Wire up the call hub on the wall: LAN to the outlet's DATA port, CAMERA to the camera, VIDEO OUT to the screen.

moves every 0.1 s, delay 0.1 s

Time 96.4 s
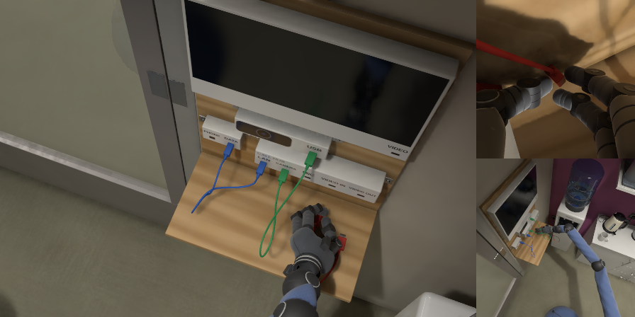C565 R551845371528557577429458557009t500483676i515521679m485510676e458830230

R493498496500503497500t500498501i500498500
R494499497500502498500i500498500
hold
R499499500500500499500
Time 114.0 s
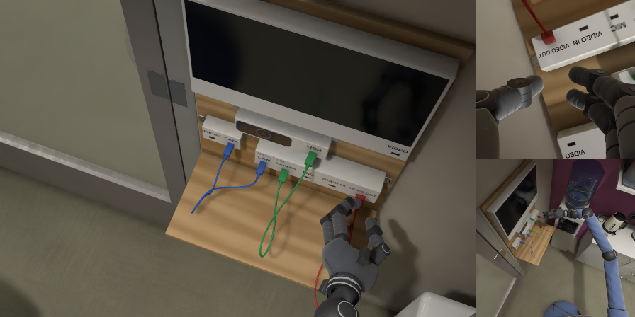C565 R562788352530543585420464547028t500474676i515525678m485525678e478810210

R484499504 B515496500
R483498504 B514497500
R485498503 B513497500
R486499503 B513497500
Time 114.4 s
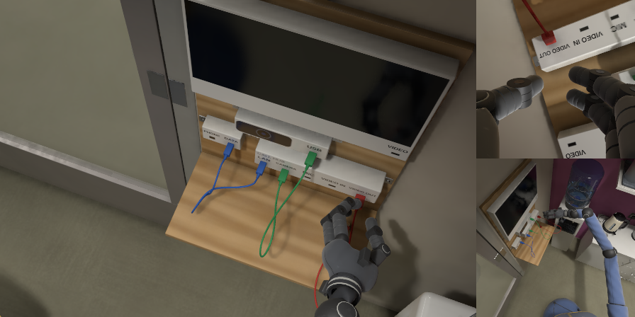C565 R562789352530543585420464547028t500474676i515525678m485525678e484812207

R488499503 B511497500
R490499503 B510497500
R490498502 B509498500
R492499502 B507499500
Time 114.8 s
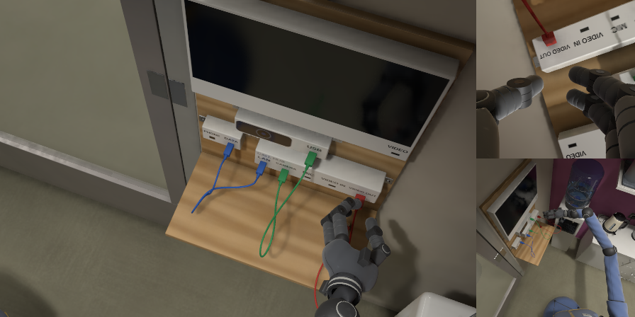C565 R563788352530543585420464547028t500474676i515525678m485525678e489813206

R494500502 B505499500
R495498502 B503499500
hold
hold
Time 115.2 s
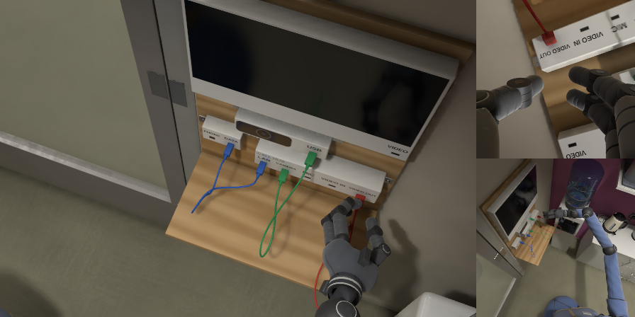C565 R563788352530543585420463547028t500474676i515525678m485525678e490814205

hold
hold
R497499500
R488498498501501502500t500501500i500499500
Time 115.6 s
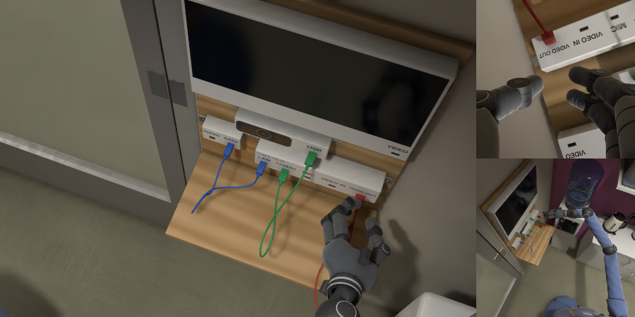C565 R562788352530543585420463547028t500474676i515525678m485525678e490814205

R476499495503502504500t500506498i500495498m500496499
R463506494505503507500t500501500i500499500m500499500
R454516496506505508500t500506498i500495499m500495499
R459531504505505508500t500499501i500500501m500499501
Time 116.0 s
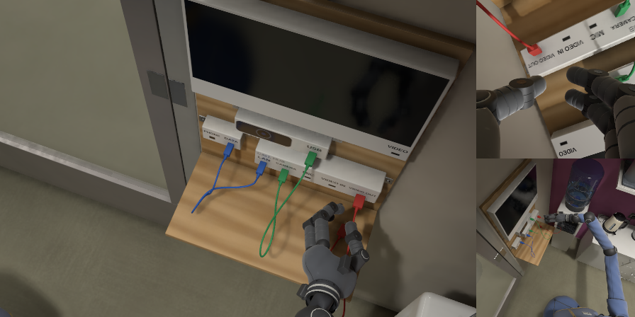C565 R551790349530541586425455548023t500477676i515522677m485523677e490820201

R470544513504504507500t500503500i500498500m500498500
R486553519502504505500t500498502i500501501m500500501
R498556520500504502500t500499501
R509555519497503499500
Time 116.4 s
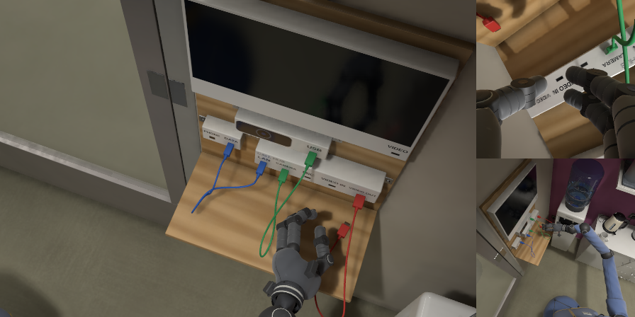C565 R541810355534540585433447551021t500478676i515521678m485522678e488838199

R520552516495503497500
R531544509493504494500
R538534502492504492500
R534521498493503493500
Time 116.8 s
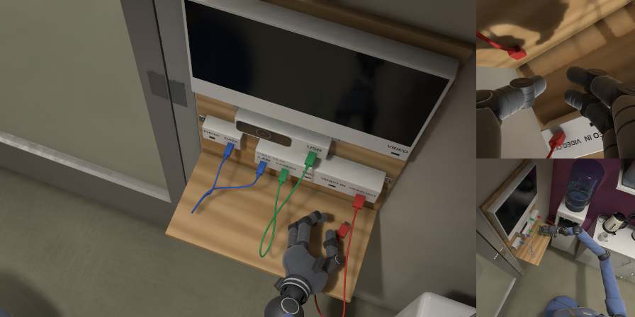C565 R554833360541545579432457560022t500477677i515522678m485522678e486847203

R524510496495502495500
R512501497497502497500
R504499499
hold
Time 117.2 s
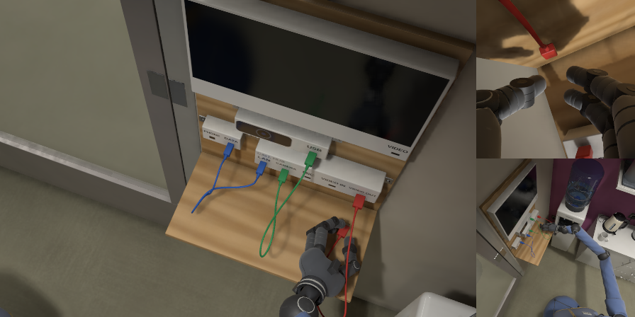C565 R561836358545547576432463563022t500477677i515522678m485522678e487846204

hold
hold
hold
R498498502
hold
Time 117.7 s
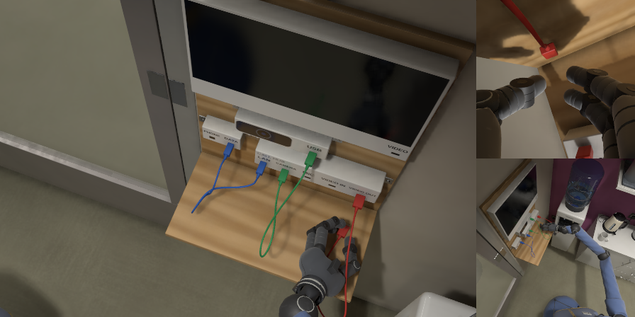C565 R561836358545547576432463563022t500477677i515522678m485522678e487846204

hold
hold
R502505505
R505511509
R506514511
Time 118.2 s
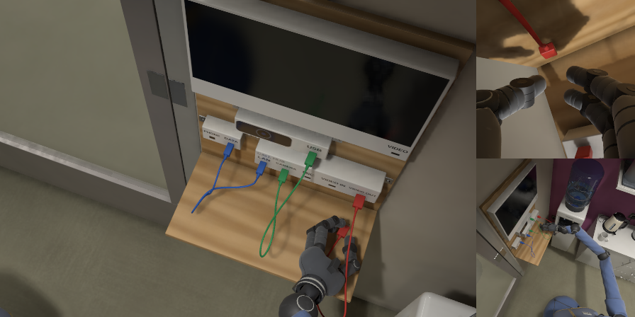C565 R562836359545547576432463563022t500477677i515522678m485522678e487846204

R505513509
R502512506
R500511502
R499508500
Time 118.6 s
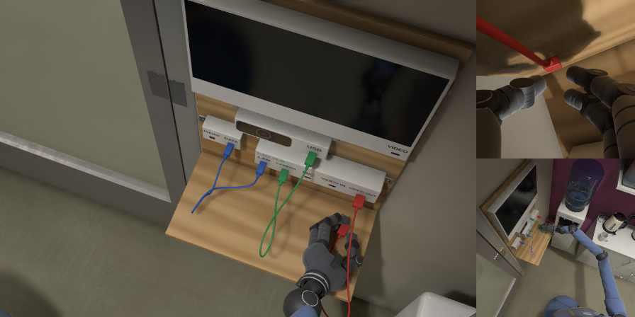C565 R564843363545547576432463563022t500477677i515522678m485522678e487849207

R499505501
hold
R499501501
Rt500499500
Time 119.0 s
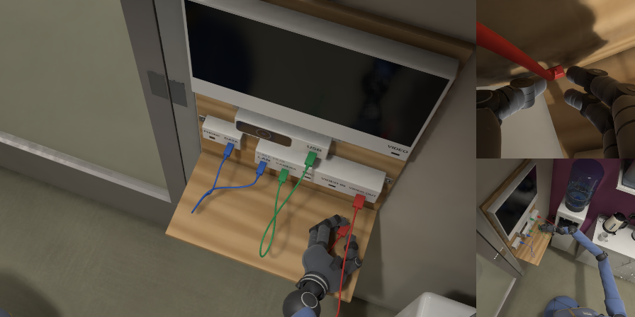C565 R564845363545547576432463563022t500477676i515522678m485522678e486851207

hold
hold
Rt500498501
hold
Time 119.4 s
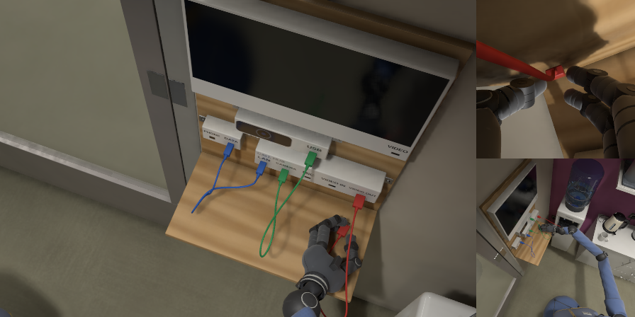C565 R564845363545546576432463563022t500478676i515522678m485522678e486851207

hold
Rt500498501
hold
hold
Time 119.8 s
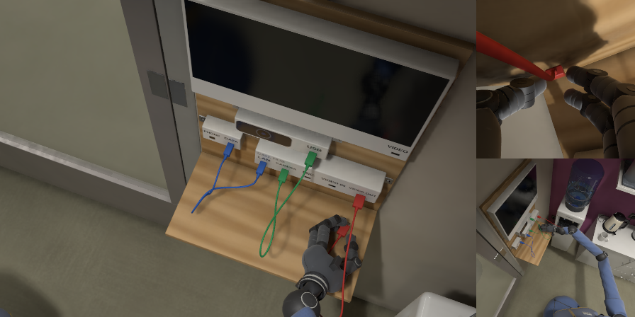C565 R564845363545546576432463563022t500477676i515522678m485522678e486851207

R498501502t500497501
R498502502t500503501i500496500m500496500
Rt500505500i500495500m500495500
Ri500495500m500495500
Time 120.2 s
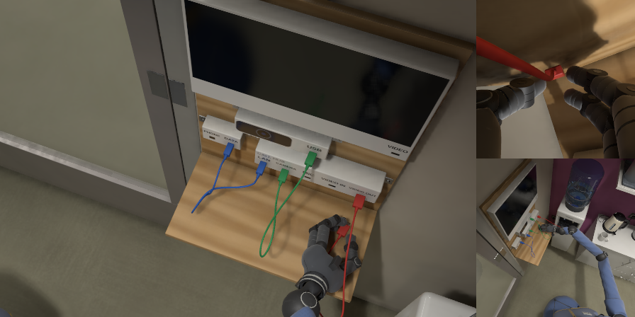C565 R564845363546546576432463563022t500477677i515521678m485521678e486851207

Rt500505500i500495500m500495500
Rt500499500i500499500m500495500
Rt500499500i500500499m500495500
Rm500495500
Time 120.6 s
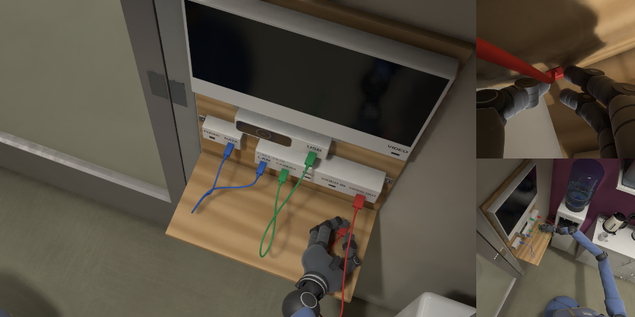C565 R564845363545546576432463563013t500482677i515519679m485515678e486851207

Rm500495500
Rm500495500
Rt500508497i500493498m500495497
Rt500517493i500486495m500489494
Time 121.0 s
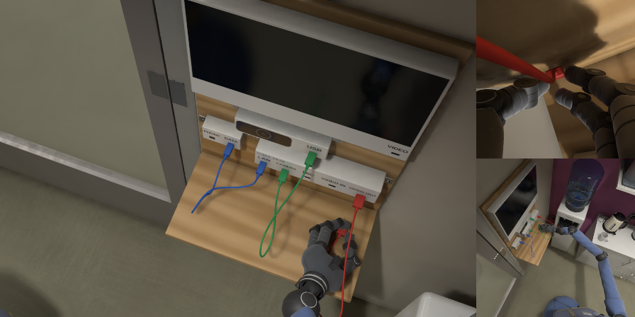C565 R564845363545546576432463563010t500481676i515520678m485509678e486851207

Rt500523489i500480492m500485492
Rm500488494
Rt500518492i500477491
hold
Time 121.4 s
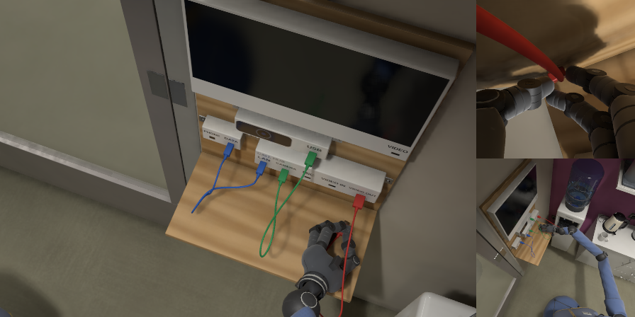C565 R564846363545547576432463563000t500487674i515520678m485499673e486851207

hold
R498496500t500517492
R498491498
R497484496t500515493i500477491m500496498
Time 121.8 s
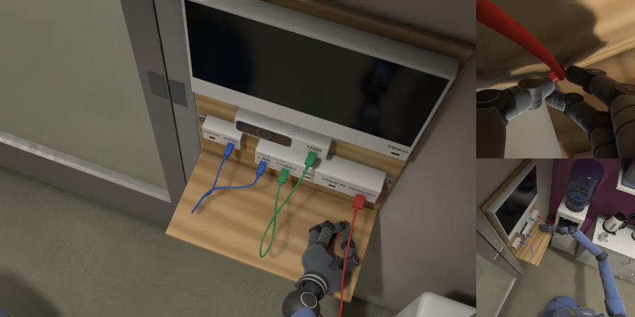C565 R564844362545547576432463563000t500487674i515520679m485499673e486850207

R494480494t500509496i500482493m500500501
R480485490503497499500t500504499i500486495m500504502
R465492484507494498500
R453493477510492497500t500506498i500485495m500501501
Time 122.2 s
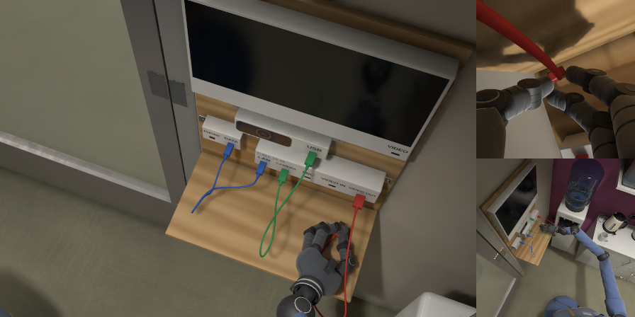C565 R556839358543542580429461559003t500485676i515520678m485501674e484853199

R448487474512490496500t500510496i500484494m500498499e479536452
R453476472513488495500t500513494i500482493m500496498
R464466472513488494500t500515493i500480492m500495497
R482455476512488495500t500517492i500478491m500494497
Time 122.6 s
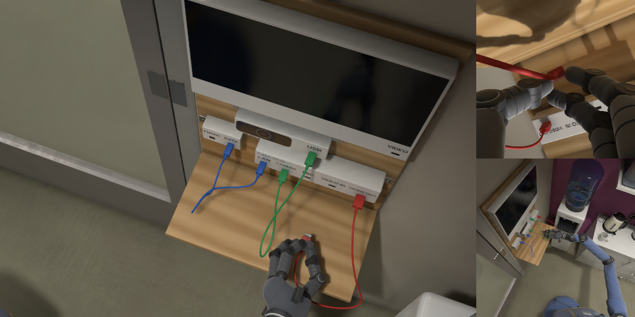C565 R538831347534527590420458543002t500486675i515520678m485500674e478862185

R499446481510489496500t500518491i500476490m500493496
R515442487506491497500
R525441493503494498500t500518492
R532442500500496499500t500515493i500477491m500496498
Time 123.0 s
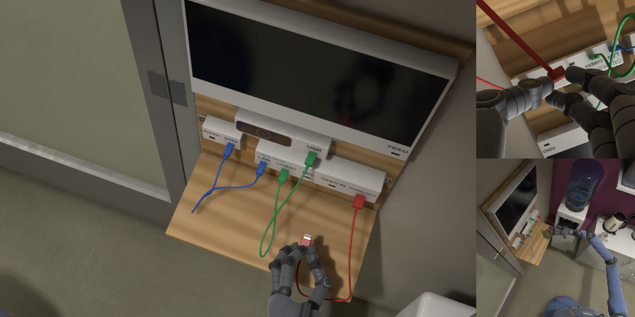C565 R539808340523515596413459527000t500487675i515520678m485498673e478860179

R535444505498497500500t500510496i500482493m500500501
R537445509495499501500t500504499i500485495m500503502
R537447512493501502500t500505498i500495499
R534450516492502502500t500508497i500500501m500497499e514434539
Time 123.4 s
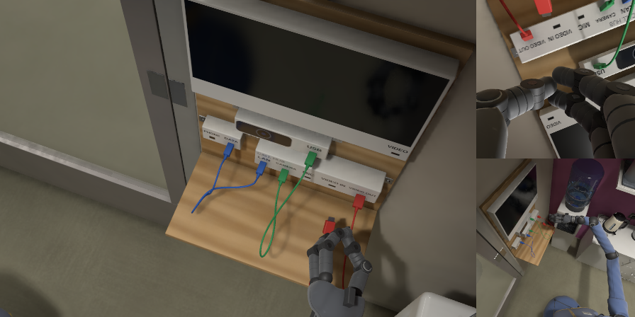C565 R555785342519519596412459525000t500490674i515505673m485501674e486837188

R529456519491503502500t500498502i500506504m500505503
R517474514493503502500t500499503i500503504
Rt500500502i500502503
Rt500503501i500498501m500502502
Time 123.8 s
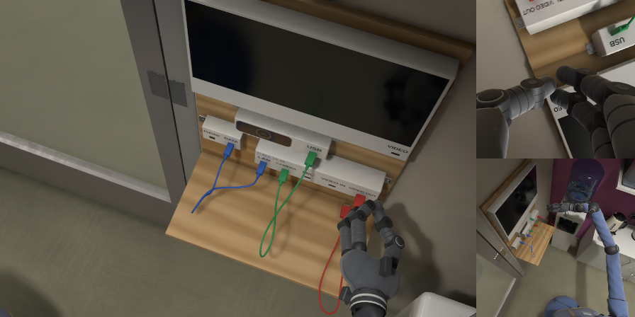C565 R565771347520529594414459531000t500489677i515510678m485505677e490810202

R499499500t500506497i500496498m500497499
Rt500514493i500489495m500489495
R498499502t500521488i500483492m500483491
Rt500518490i500486494m500485493
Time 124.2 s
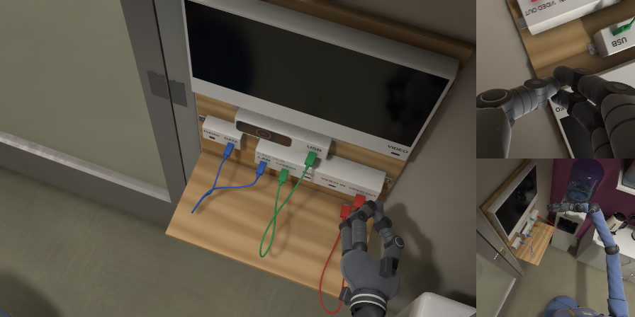C565 R565771347520529593414459531000t500494674i515505676m485504677e490810202

Rt500512494i500492496m500490495
R494505501500499502500t500508496i500496498m500494497
R486514503499499504500t500496499i500506500m500505500
R476529507498499507500t500484502i500515502m500516502
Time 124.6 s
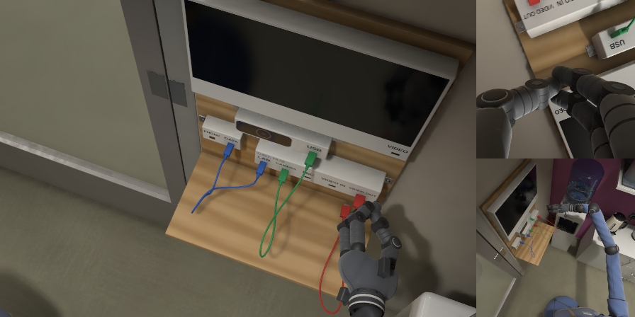C565 R563774348519530593415457531000t500494674i515506676m485505677e490813202

R467543511498499510500t500481502i500517502m500516501
R466553516497500510500i500514502m500515501
R470556521496501507500
R475557526496501505500t500498500
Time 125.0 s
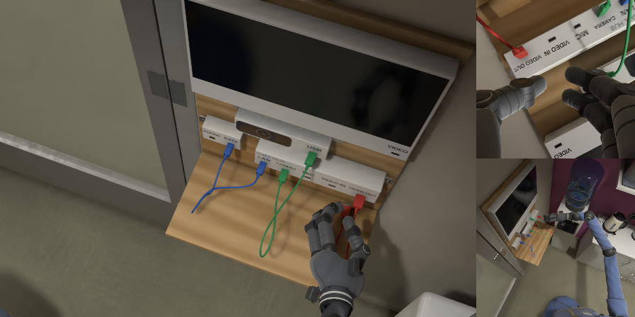C565 R550796354516536592422447534024t500476676i515522678m485521678e489827202

R480559528496502503500
R490559530495503501500t500501500i500499500m500500501
R500558530495505499500i500499500m500499500
R514551527494508496500
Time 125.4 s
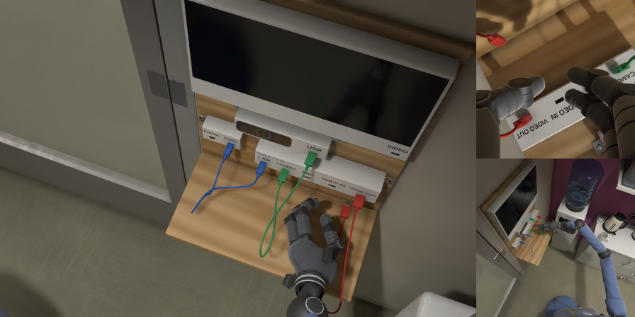C565 R545818365518542589425447540025t500476676i515523678m485523678e489838206

R530543522493510493500
R535528515494509492500
R531515507496507493500
R520504502498505496500
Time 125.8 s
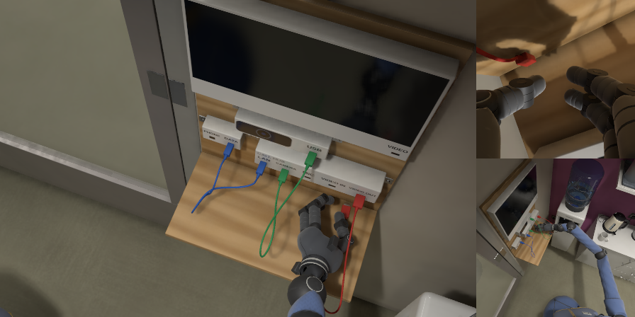C565 R558835373532547582426458553023t500476676i515522678m485522678e488842213

R508499500499503498500
hold
R500498500
hold
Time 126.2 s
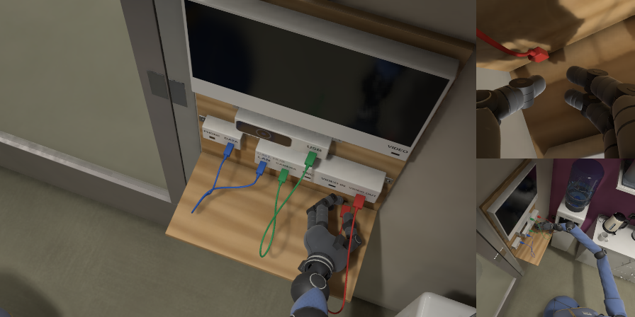C565 R562836373536547581427460556023t500476676i515522678m485522678e489841215

hold
R504504503
R510510506
R512514507
R511514506
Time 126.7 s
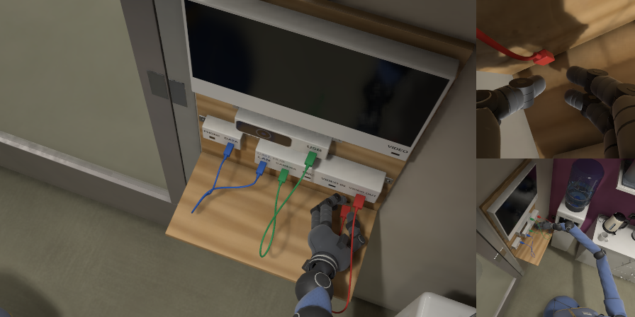C565 R566840374536547581427460556023t500476676i515522678m485522678e489842217

R506512504
R501509502
R499507500
R499505500
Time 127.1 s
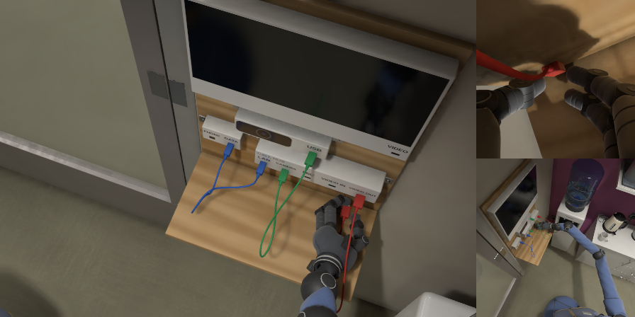C565 R567845375536547581427460556023t500476676i515522678m485522678e488844217

hold
hold
R498504502t500499501
R498505502t500503501i500496500m500496500
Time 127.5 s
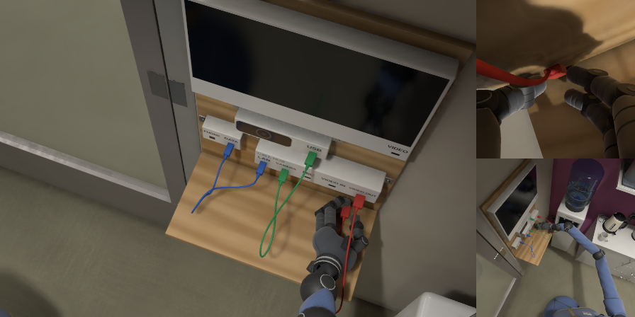C565 R568845375536546581427461556022t500478676i515522678m485522678e488845217

Rt500503501i500495500
Rt500504500i500495500m500496500
Rt500499501i500499500m500496501
Rm500496500
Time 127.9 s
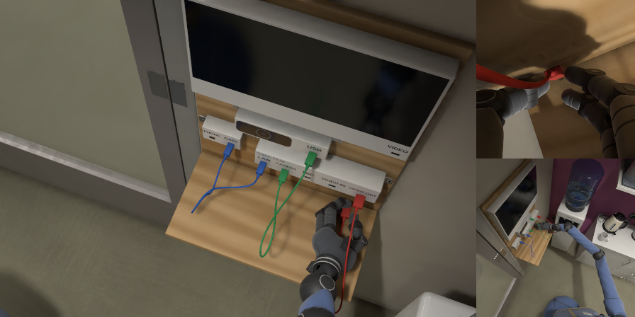C565 R568845375537546581427461556015t500481676i515520679m485518678e488845217

Ri500500499m500495500
Rm500494499
Rm500495500
Rm500495500
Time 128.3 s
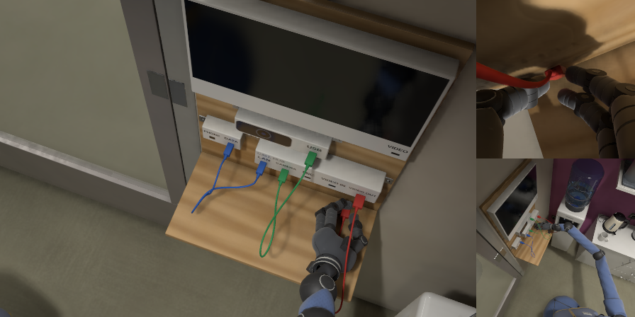C565 R568845375537546581427461556013t500481676i515521678m485513678e488845217

Rm500496500
Rt500503499i500497499m500498499
Rt500512495i500490496m500492496
Rt500520491i500484494m500487493
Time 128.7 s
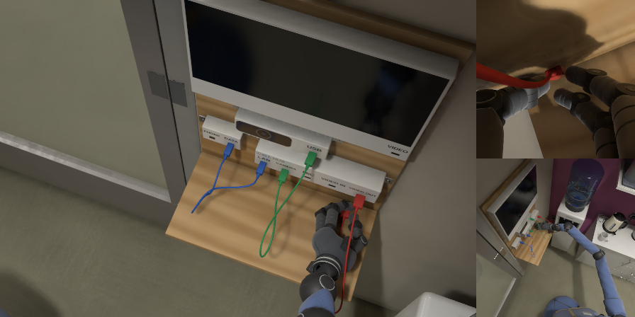C565 R568846375537546581427461556010t500482676i515521678m485508677e488845217

Rt500520491i500481493m500486493
R498501501i500479492
Rt500515493i500477491
Ri500476491
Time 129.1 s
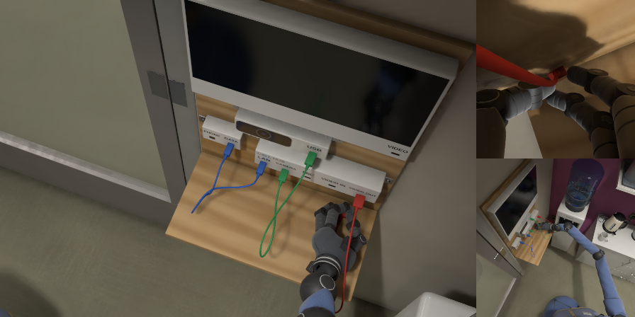C565 R567846375536547581427460556000t500488674i515522678m485499673e488846217

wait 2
R504500497500502500500t500511496i500481494m500496499
R509499491500504500500t500508497i500483495m500499500
R515498485499507500500t500506498i500485495m500500501
R517499482499508499500t500505498
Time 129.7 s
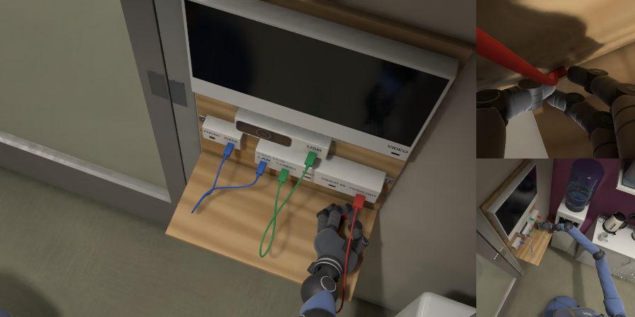C565 R569846373538546580429460557001t500488674i515522679m485500674e488846216

R518499481500508499500i500484494
R518499481500508500500t500501500i500487495m500503501
R514498486500507500500t500500501i500488496m500504502
R509498491500505499500t500499501i500491497m500505502
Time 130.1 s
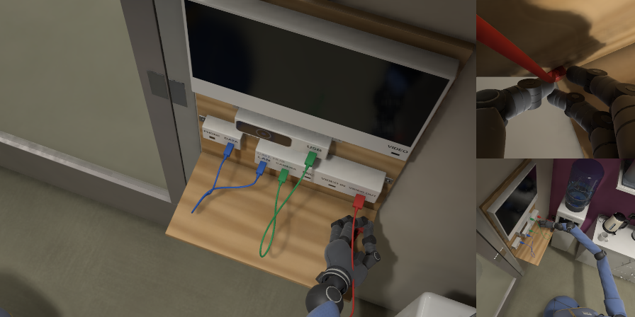C565 R579846364548547574437460566003t500486675i515521678m485501675e488846212

R504499496
R501499499499501500500t500502499i500493498
hold
hold
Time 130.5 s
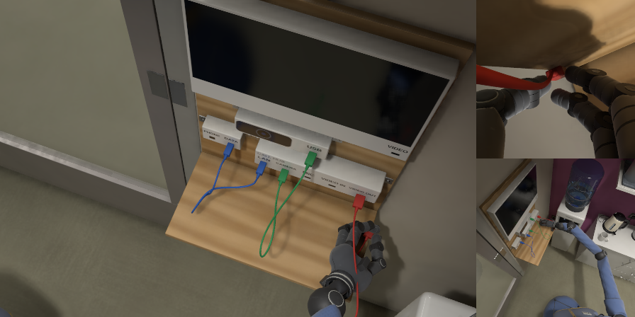C565 R580846362551547573439460568007t500483676i515520678m485505676e488846211

hold
hold
R498500501501500500500i500494498m500501500
R498501502501500502500t500502500i500495499m500502501
R498502502503500505500
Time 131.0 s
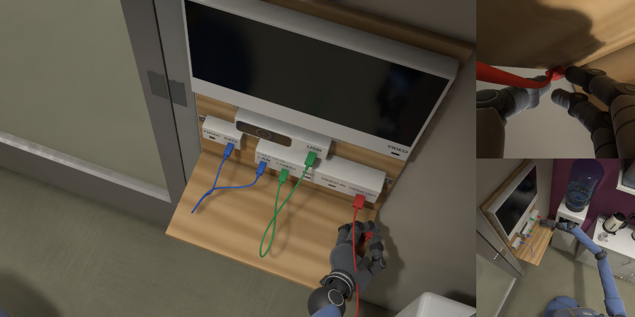C565 R580846362551547573439460568007t500483676i515520678m485506676e487846211

R499503502505500507500
R500504500506500509500i500495498
R500503500506500510500t500502499
R499503501506500510500
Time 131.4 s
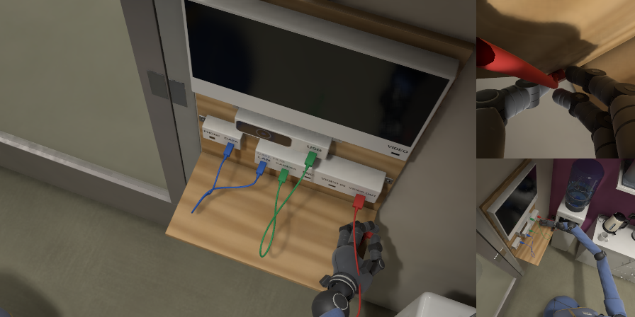C565 R580847362546547575443450566008t500483677i515520678m485507677e487848212

R499501501505500508500
R499500501503500505500t500503499
Ri500495499m500499500
hold
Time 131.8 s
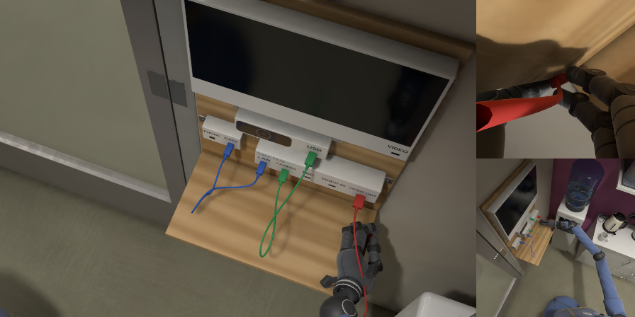C565 R580848362541546579450439561008t500483677i515520678m485507677e486851214

hold
Rt500508497i500490497m500496498
Rt500516493i500484494m500490495
Rt500522489i500479492m500486493
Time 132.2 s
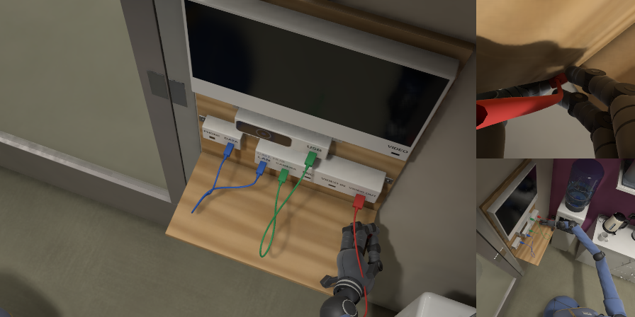C565 R580848362541546579450439561006t500484676i515520678m485505677e486851214

Rt500522489
Ri500478491
Rm500491496
Rt500520491m500494497
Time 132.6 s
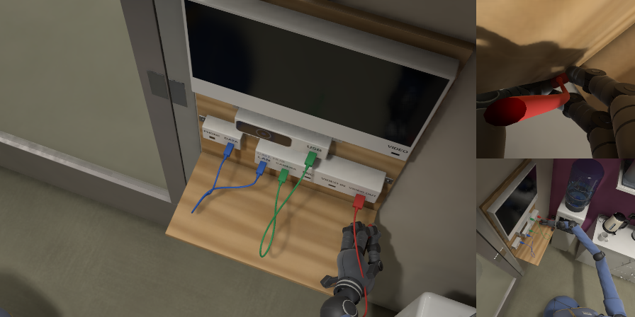C565 R581848362541546579450439561000t500486675i515520678m485498673e486851214

hold
hold
R499496501
R500492500
R499486499
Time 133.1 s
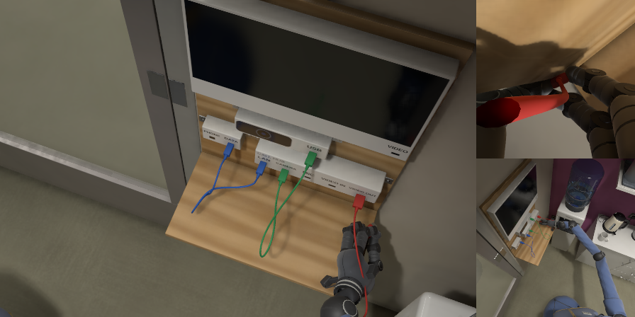C565 R581848362541546579450439561000t500486676i515520678m485497673e487850214

R496483498t500514494i500481493m500498499
R487487499t500509497i500485495m500502501e501495494
R476492500t500507497i500487495m500503501
R467492500
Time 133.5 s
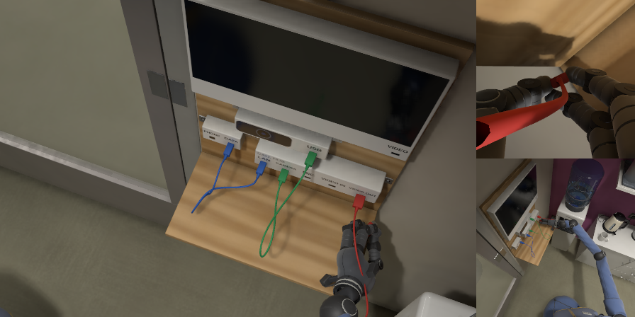C565 R578843361541546579450439561001t500486676i515520678m485498674e487848212

R462491500
R461489500t500510496i500485495m500499500
R461487500t500513494i500484494m500497499
R464483500t500515493i500482493m500495498
